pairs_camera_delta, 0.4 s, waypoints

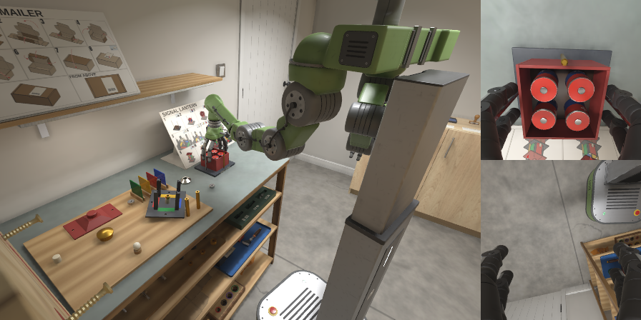R 618 -37 1251, -3 88 48, -76 29 -58, 126, tips 18 -74 147, 18 74 147, -18 74 147, -18 -74 147. L -126 -30 1228, -4 88 47, -56 37 -74, 108, tips 19 63 147, 18 -61 147, -18 -63 147, -18 63 147. Base. Camera 635, 3 -88 -48

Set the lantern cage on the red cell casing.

R: position x=+0 y=+0 z=+0 index index_x=+0 index_y=+0 index_z=+0 | L: position x=+1 y=-94 z=-57 rotation rx=+0.2 ry=+0.8 rz=+0.6 grip=+1 thumb thumb_x=+0 thumb_y=+0 thumb_z=+0 index index_x=+0 index_y=+0 index_z=+0 middle middle_x=+0 middle_y=-1 middle_z=+0 ring ring_x=+0 ring_y=+1 ring_z=+0 | base forward=+0 left=+0 turn_left=+0.0
